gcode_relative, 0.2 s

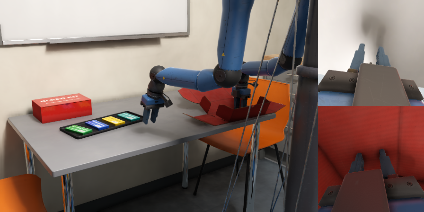R 470 -268 745, 0 0 -100, 100 -5 0, 38. L 473 309 795, 30 2 -95, -1 -100 -3, 30. Base. Camera -745 1088 1265, 80 -54 -27, -56 -83 0

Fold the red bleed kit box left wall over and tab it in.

T1 G91 G1 X1.2 Y23.4 Z-1.6 A0.0 B0.0 C0.0 S39.0
T2 G91 G1 X-2.9 Y24.8 Z0.2 A-1.9 B-0.3 C0.5 S29.9
